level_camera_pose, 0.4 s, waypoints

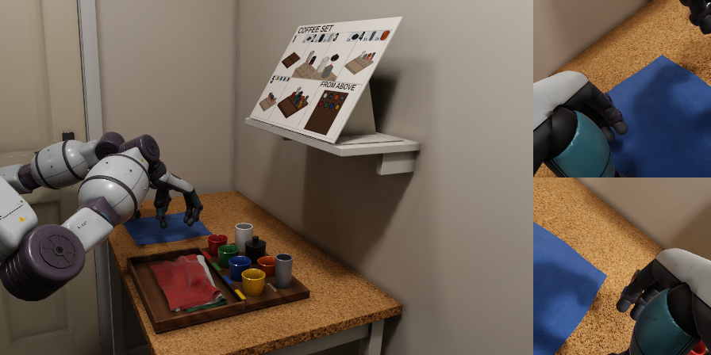R -256 481 1270, -2 100 -1, 83 2 56, 56, tips 22 20 153, 30 96 155, 6 96 154. L -379 516 1434, -2 100 -1, -91 -2 -41, 57, tips 21 -20 153, 30 -97 155, 6 -97 155. Base. Camera 570, 1 26 97, 100 -4 0
R436620568498600499583502556056t500500500i500500500m500500500 L405629608498600499409498459057t500500500i500500500m500500500 B500500500

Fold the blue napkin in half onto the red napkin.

R432628580499600500583501556056 L407631621499600499409499458056
